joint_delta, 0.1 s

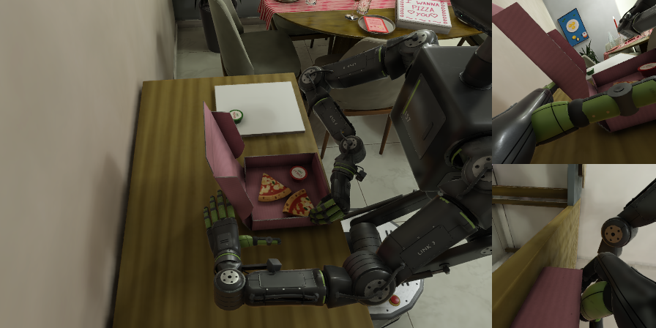R joints 56 20 -100 123 -10 -48 10, 338 140 845, 76 32 -56, -27 95 18, 0, tips 15 38 124, 19 50 124, 4 50 126, -12 46 120, -28 49 109. L joints 52 26 -26 46 104 -88 -73, 564 176 851, -10 -53 -84, -24 84 -49, 96, tips 122 0 37, 26 -143 97, 4 -154 102, -18 -144 99, -39 -121 88. Torso joints 372. Base. Camera 554 612 1683, -2 -62 -78, -100 2 1

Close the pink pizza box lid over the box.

R492494503498497482503500t504525489i500486493m501489494r500498499l500501500 L501519487554500456579500t500502498i501500500m500500500r500500500l500500500 B500500500
